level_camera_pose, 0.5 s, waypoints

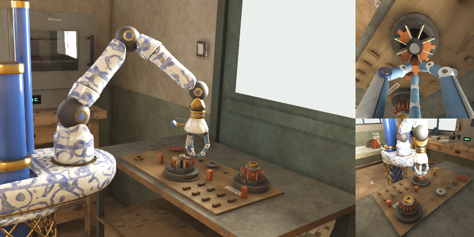R 88 481 1471, 0 100 -1, 63 1 78, 18, tips 0 -15 146, 16 9 146, -14 8 146. Base. Camera 583, 1 23 97, 100 -5 0
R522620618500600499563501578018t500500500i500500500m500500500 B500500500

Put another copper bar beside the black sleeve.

R521621617499600501564500576003t500512494i486490491m515491492
